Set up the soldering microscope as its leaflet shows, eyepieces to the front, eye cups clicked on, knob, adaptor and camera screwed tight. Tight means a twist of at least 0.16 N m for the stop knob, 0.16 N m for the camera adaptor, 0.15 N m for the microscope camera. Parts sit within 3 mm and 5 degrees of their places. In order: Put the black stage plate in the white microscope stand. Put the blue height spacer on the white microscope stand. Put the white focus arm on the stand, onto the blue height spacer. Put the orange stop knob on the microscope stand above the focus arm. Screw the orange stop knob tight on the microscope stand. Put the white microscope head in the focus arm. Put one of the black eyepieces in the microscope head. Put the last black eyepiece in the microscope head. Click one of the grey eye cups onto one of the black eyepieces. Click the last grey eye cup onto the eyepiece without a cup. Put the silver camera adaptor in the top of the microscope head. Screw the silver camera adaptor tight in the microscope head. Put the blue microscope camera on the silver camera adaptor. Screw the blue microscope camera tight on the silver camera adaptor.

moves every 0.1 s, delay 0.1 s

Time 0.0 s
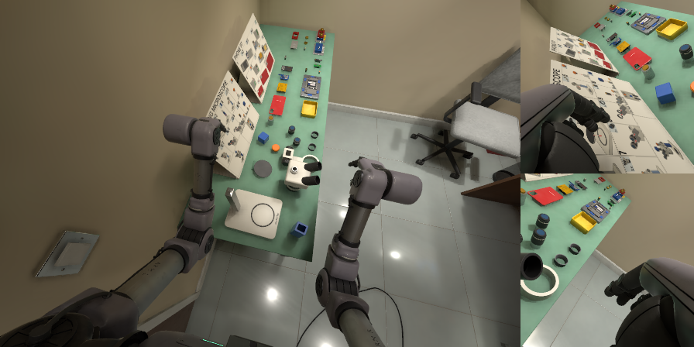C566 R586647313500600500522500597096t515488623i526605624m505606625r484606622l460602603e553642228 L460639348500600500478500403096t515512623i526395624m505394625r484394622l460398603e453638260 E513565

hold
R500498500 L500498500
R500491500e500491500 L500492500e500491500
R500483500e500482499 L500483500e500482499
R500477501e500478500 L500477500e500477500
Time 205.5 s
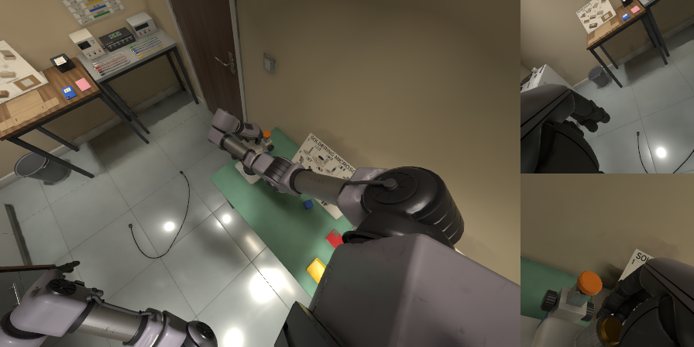C566 R490684382501600501594499535028t511526624i522569626m505569625r488561621l469562609e518632309 L380642235500600500584500446096t515512623i526395624m505394625r484394622l460398603e460641199 E443566

R501500499i500501500m500501500r500502500l500502500
R501499499t500500499m500501500r500502500
Rt500498499i500502500m500503500r500504500l499503500
Rt501492500i501506500m500506500r499509500l498508500
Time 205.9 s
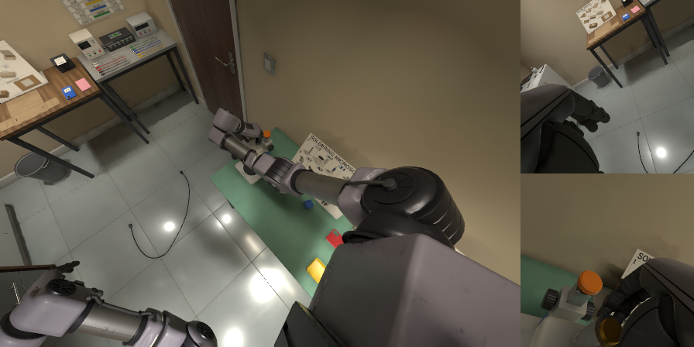C566 R491683381500600501594499535031t510524623i523570626m505571625r488563621l468564609e518632309 L380642235500600500584500446096t515512623i526395624m505394625r484394622l460398603e460641199 E443566

Rt503489501i501509500m500509500r499514500l498512501
R500498500t504489501i501510500m500511500r499514500l497514500
R500487500t503491501i501509500m500511500r499513500l498512500
R500476501500499500500m500507500r499509500
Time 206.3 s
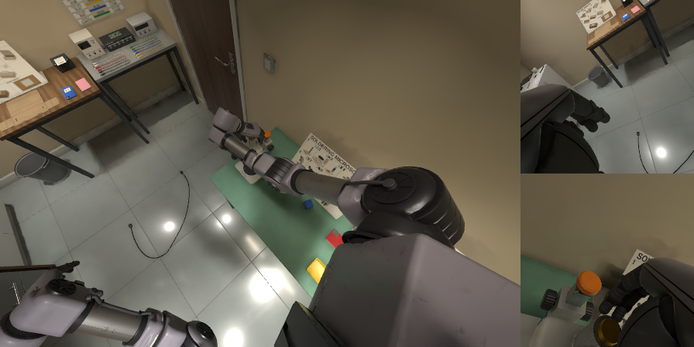C566 R491681381501600500594499535055t514512624i524582626m505583625r486580621l465579610e518632309 L380642235500600500584500446096t515512623i526395624m505394625r484394622l460398603e460641199 E443566

R500477502498494503500t501497500m500502500l499505500
R501487503494487505500m500499500r500502500
R504495504492481507500
R506497505492476509500
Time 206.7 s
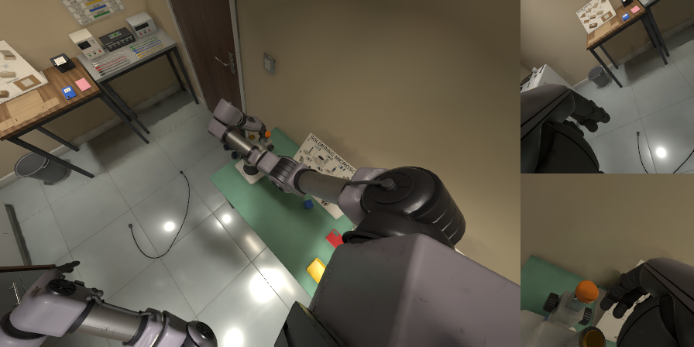C566 R491674382494600493586508550060t515509624i524584626m505585625r486585621l464584610e524634310 L380642235500600500584500446096t515512623i526395624m505394625r484394622l460398603e460641199 E443566

R508500503492473509500
R509501501493471508500
R511503499494471506500
R515505498494471505500
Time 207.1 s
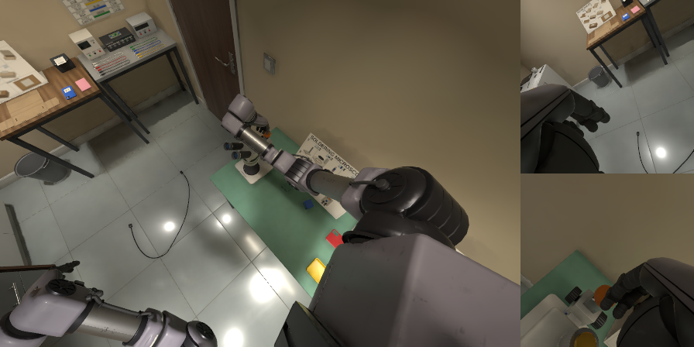C566 R495675382489597479556524580060t515509624i524584626m505585625r486585621l464584610e539638312 L380642235500600500584500446096t515512623i526395624m505394625r484394622l460398603e460641199 E443566

R519509496494471504500
R523513494494470504500
R527519491494470503500
R529522489494472503500
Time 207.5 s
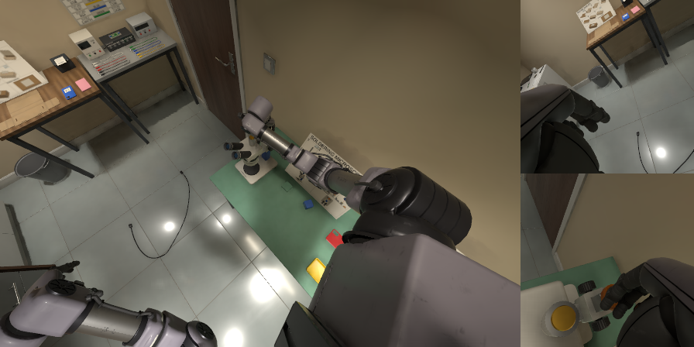C566 R505680379497594467515533593060t515509624i524584626m505585625r486585621l464584610e560639314 L380642235500600500584500446096t515512623i526395624m505394625r484394622l460398603e460641199 E443566

R531525486493472503500
R534528482492471503500
R535529479492471504500
R536531476493471505500
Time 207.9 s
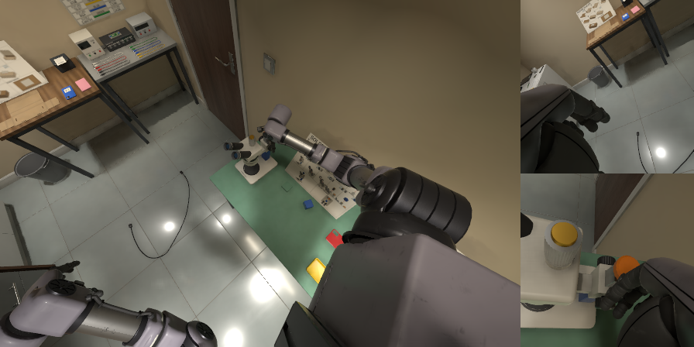C566 R519691371510590458473543586060t515509624i524584626m505585625r486585621l464584610e582634315 L380642235500600500584500446096t515512623i526395624m505394625r484394622l460398603e460641199 E443566

R535532474494472507500
R532533472495472509500
R530532472498473510500
R530532471500473511500
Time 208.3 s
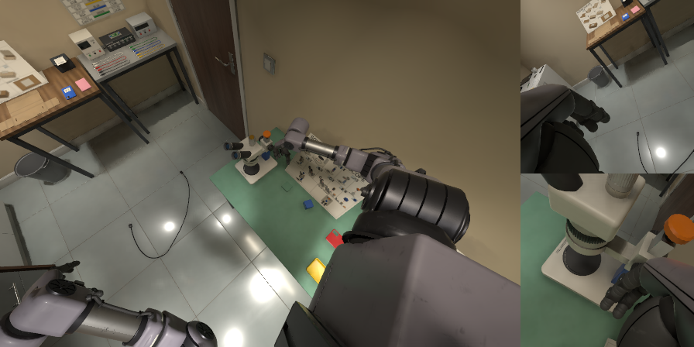C566 R533705359518589458435542563060t515509624i524584626m505585625r486585621l464584610e599626312 L380642235500600500584500446096t515512623i526395624m505394625r484394622l460398603e460641199 E443566

R532532468502472512500
R533531469503474512500
R534530468505475511500
R535529466507475511500
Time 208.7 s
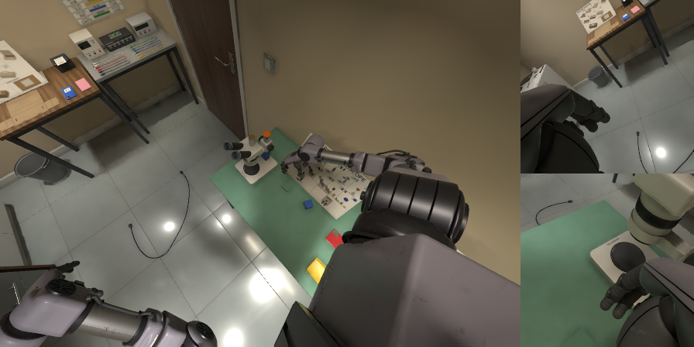C566 R546718346517594470409526533060t515509624i524584626m505585625r486585621l464584610e609622307 L380642235500600500584500446096t515512623i526395624m505394625r484394622l460398603e460641199 E443566

R535527464507475510500
R535525463507475510500
R533523463508476509500
R532523462508477509500
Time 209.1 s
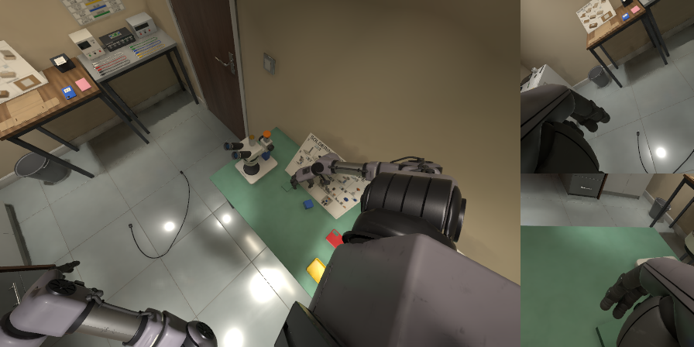C566 R561730330510599487401510499060t515509624i524584626m505585625r486585621l464584610e616619300 L380642235500600500584500446096t515512623i526395624m505394625r484394622l460398603e460641199 E443566

R527524466508479509500
R522525472508482508500
R514527482505488505500
R506527491503493503500
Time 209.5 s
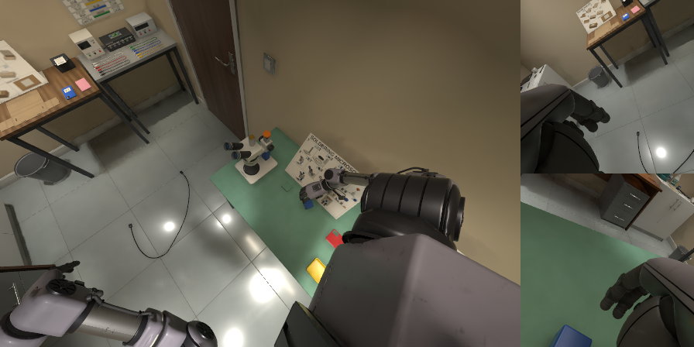C566 R571741319501600499403501474060t515509624i524584626m505585625r486585621l464584610e616624293 L380642235500600500584500446096t515512623i526395624m505394625r484394622l460398603e460641199 E443566

R501517497
hold
hold
hold
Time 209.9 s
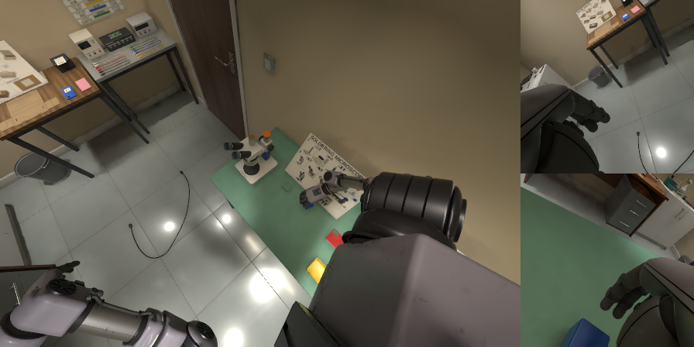C566 R571745318500600500404500472060t515509624i524584626m505585625r486585621l464584610e612627291 L380642235500600500584500446096t515512623i526395624m505394625r484394622l460398603e460641199 E443566

R500511500
R500521500
R498521500
R500516500
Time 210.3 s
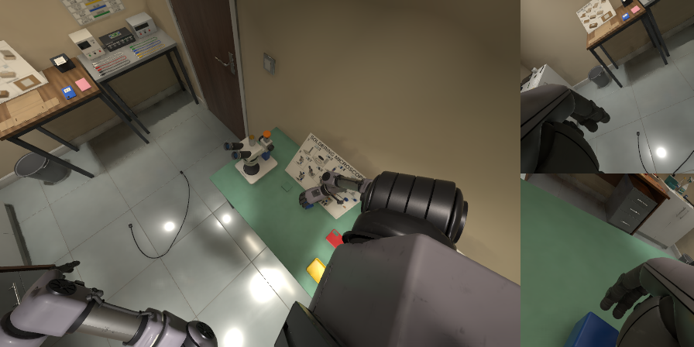C566 R570752318499600500404500472060t515509624i524584626m505585625r486585621l464584610e606633291 L380642235500600500584500446096t515512623i526395624m505394625r484394622l460398603e460641199 E443566

R501509500
R500503500
hold
hold
Rt500502500i500499500m500498500r500498500l500499500
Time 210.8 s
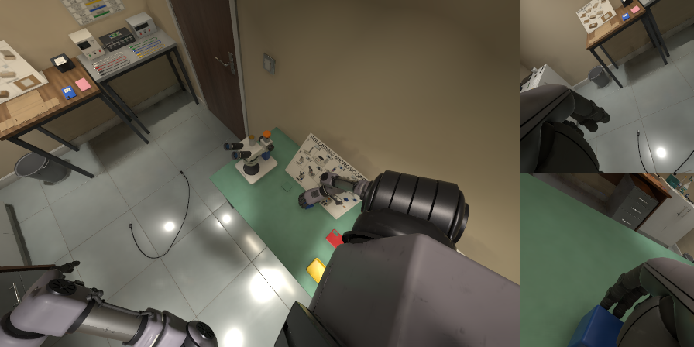C566 R571754318500600500404500472060t515509624i524584626m505585625r486585621l464584610e603635291 L380642235500600500584500446096t515512623i526395624m505394625r484394622l460398603e460641199 E443566

Rt500506500i500495500m500495500r500495500l501496500
Rt500509500i499492500m500492500r501492500l502492500
Rt500511500i499490500m500490500r501490500l502490500
Rt500510500i499489500m500489500r501490500l502490500
Rt500503500i500498500m500499500r500495500l501496500
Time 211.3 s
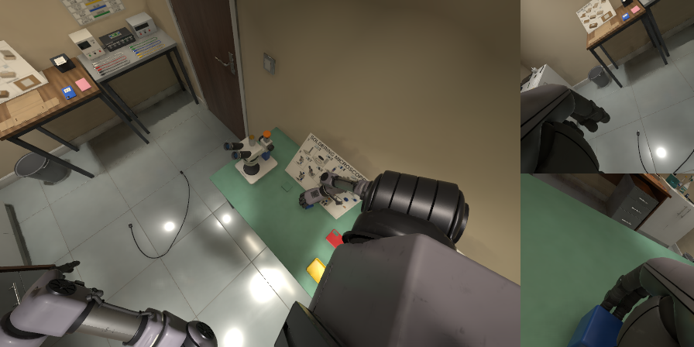C566 R571754318500600500404500472042t515519624i523576626m505576625r487575622l466575610e603635291 L380642235500600500584500446096t515512623i526395624m505394625r484394622l460398603e460641199 E443566

Rt501508498i500497499m500500499
Rt501516496i500494498m500499498
R500498500i499492498m500497499
R498486501t501515497i499489498m500493499r500498500l500499500
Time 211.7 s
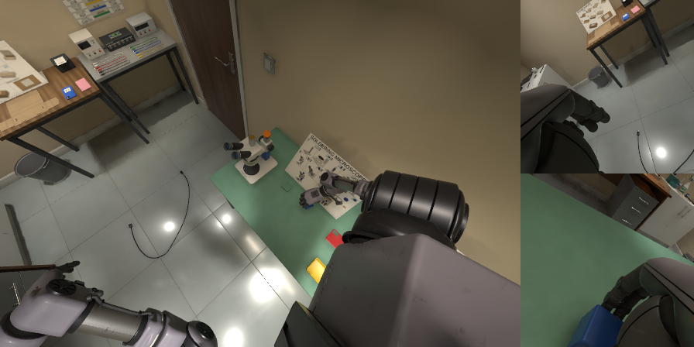C566 R571754318500600500404500472040t515521624i523576625m505577625r487572621l467572610e604634291 L380642235500600500584500446096t515512623i526395624m505394625r484394622l460398603e460641199 E443566

R497473504499499501500l500498500
R490466510497498502500r500498500
R481464516496496502500t502515497
R474464521495494503500
